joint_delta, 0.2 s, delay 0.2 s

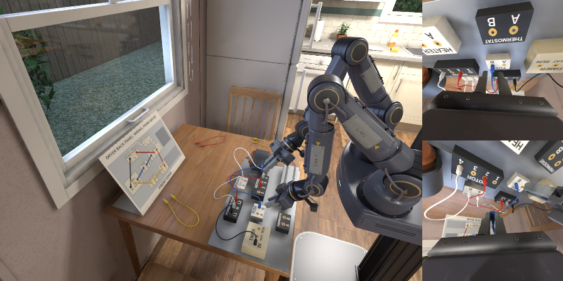R joints -40 53 -10 115 23 -18 -27, 469 77 169, 53 35 -77, -55 83 0, 10. L joints -15 57 -28 135 -14 -47 1, 420 183 86, 59 -13 -79, 21 98 0, 22. Torso joints 574. Base. Camera 415 901 837, 28 -78 -56, -94 -35 2

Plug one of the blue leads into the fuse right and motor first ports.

R457638491448600411563490 L550381441554419532514500 T499 B500500500
